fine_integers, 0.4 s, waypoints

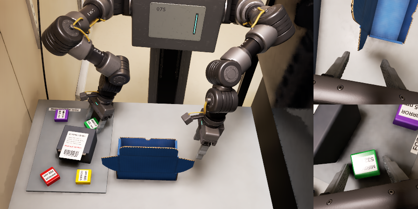R 450 -297 27, 27 -34 -90, -79 -62 0, 72. L 649 94 218, 12 -18 -98, -99 -6 -11, 68. Base. Camera 1313 -53 1191, -65 0 -76, -6 100 5
45010,-29729,2716,25966,-12637,5956,7235,64887,9443,21802,22248,-21213,3239,6823,0,0,0

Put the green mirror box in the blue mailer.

45022,-29726,2707,25965,-12638,5956,7031,64881,9443,21801,22249,-21213,3239,6823,2,0,-1
